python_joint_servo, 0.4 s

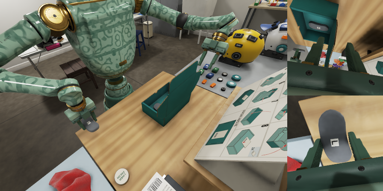R joints 34 81 -60 127 87 -83 71, 304 -364 84, 0 0 -100, -2 100 0, 52. L joints 64 36 -44 70 126 -109 -33, 567 213 214, -3 -60 -80, 100 -3 -1, 43. Torso joints 343. Base. Camera 769 -422 591, -53 49 -69, 72 69 -7
right.servo_j([0.595, 1.411, -1.052, 2.215, 1.512, -1.456, 1.244])
right.gripper.move(0.052)
left.servo_j([1.111, 0.628, -0.766, 1.214, 2.206, -1.903, -0.582])
left.gripper.move(0.043)
torso.move(0.343)
base.move(0.000, 0.000, 0.000)

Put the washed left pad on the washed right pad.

right.servo_j([0.775, 1.150, -1.047, 2.219, 1.690, -1.833, 1.556])
right.gripper.move(0.047)
left.servo_j([1.111, 0.628, -0.766, 1.215, 2.206, -1.903, -0.582])
